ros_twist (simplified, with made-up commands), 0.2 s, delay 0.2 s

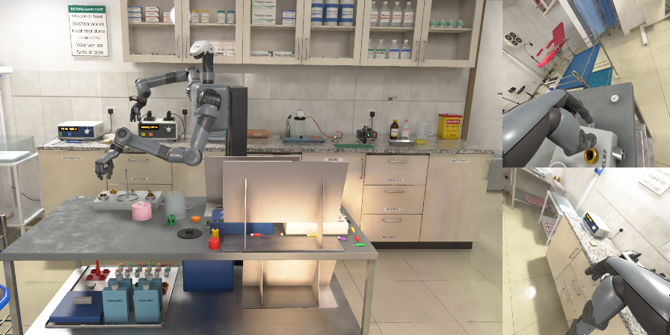R 439 -482 291, -1 0 -100, 39 -92 -1, 96, tips 17 -13 122, 29 106 123, 6 107 125, -18 107 121. L 594 244 116, -2 0 -100, -88 -47 2, 8, tips 17 -29 124, 25 -64 125, 6 -44 75, -13 -40 67. Base. Camera 422 2324 656, -25 -94 -24, -97 26 2

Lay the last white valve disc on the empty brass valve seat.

right_twist: {linear: {x: 0.000, y: 0.000, z: 0.000}, angular: {x: 0.00, y: 0.00, z: 0.00}}
right_gripper: {position: 0.096}
right_thumb: {thumb_x: 0.000, thumb_y: 0.000, thumb_z: 0.000}
right_index: {index_x: 0.000, index_y: 0.000, index_z: 0.000}
right_middle: {middle_x: 0.000, middle_y: 0.000, middle_z: 0.000}
right_ring: {ring_x: 0.000, ring_y: 0.000, ring_z: 0.000}
left_twist: {linear: {x: 0.194, y: -0.043, z: -0.097}, angular: {x: 0.00, y: 0.00, z: 0.00}}
left_gripper: {position: 0.010}
left_thumb: {thumb_x: 0.000, thumb_y: 0.000, thumb_z: 0.000}
left_index: {index_x: 0.000, index_y: 0.000, index_z: 0.000}
left_middle: {middle_x: 0.000, middle_y: 0.000, middle_z: 0.000}
left_ring: {ring_x: 0.000, ring_y: 0.000, ring_z: 0.000}
cmd_vel: {linear: {x: 0.000, y: 0.000}, angular: {z: 0.00}}
